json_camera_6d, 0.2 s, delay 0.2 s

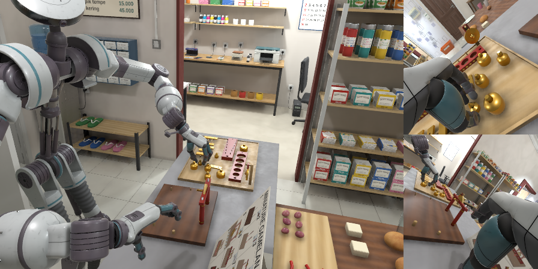R -130 292 866, 30 66 69, 60 -69 41, 119, tips 21 -14 152, 30 130 154, 6 130 154. L -9 129 1485, 11 88 46, -96 -3 29, 25, tips 21 -35 153, 34 -80 155, 9 -80 155. Base. Camera 1620, 4 -91 -41
{"right": {"position": [-0.130, 0.292, 0.866], "rotation": [-0.746, -0.289, 0.600, 0.596, -0.692, 0.408], "gripper": 0.119, "thumb": [0.021, -0.014, 0.152], "index": [0.030, 0.130, 0.154], "middle": [0.006, 0.130, 0.154]}, "left": {"position": [-0.009, 0.129, 1.485], "rotation": [-0.270, 0.475, -0.837, -0.957, -0.033, 0.290], "gripper": 0.025, "thumb": [0.021, -0.035, 0.153], "index": [0.034, -0.080, 0.155], "middle": [0.009, -0.080, 0.155]}, "base": [0.000, 0.000, 0.000]}

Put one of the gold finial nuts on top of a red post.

{"right": {"position": [-0.130, 0.292, 0.866], "rotation": [-0.746, -0.289, 0.600, 0.596, -0.692, 0.408], "gripper": 0.119, "thumb": [0.021, -0.014, 0.152], "index": [0.030, 0.130, 0.154], "middle": [0.006, 0.130, 0.155]}, "left": {"position": [-0.010, 0.130, 1.485], "rotation": [-0.270, 0.475, -0.838, -0.957, -0.033, 0.290], "gripper": 0.017, "thumb": [0.021, -0.039, 0.153], "index": [0.034, -0.075, 0.155], "middle": [0.009, -0.076, 0.154]}, "base": [0.000, 0.000, 0.000]}
